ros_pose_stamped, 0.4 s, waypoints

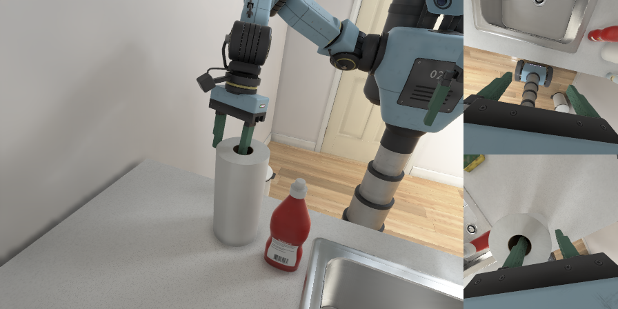R 526 -421 219, 19 -5 -98, -28 -96 -1, 58. L 422 -11 328, 0 0 -100, 0 -100 0, 110. Camera 982 -241 506, -79 -30 -53, -39 92 6
right_pose: {position: {x: 0.5263, y: -0.4210, z: 0.2191}, orientation: {x: 0.985, y: -0.143, z: 0.099, w: 0.011}}
right_gripper: {position: 0.0576}
left_pose: {position: {x: 0.4217, y: -0.0114, z: 0.3278}, orientation: {x: 1.000, y: 0.000, z: 0.000, w: 0.000}}
left_gripper: {position: 0.1100}

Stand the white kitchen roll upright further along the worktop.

right_pose: {position: {x: 0.5272, y: -0.4211, z: 0.2141}, orientation: {x: 0.985, y: -0.142, z: 0.098, w: 0.012}}
left_pose: {position: {x: 0.4217, y: -0.0113, z: 0.3278}, orientation: {x: 1.000, y: 0.000, z: 0.000, w: 0.000}}
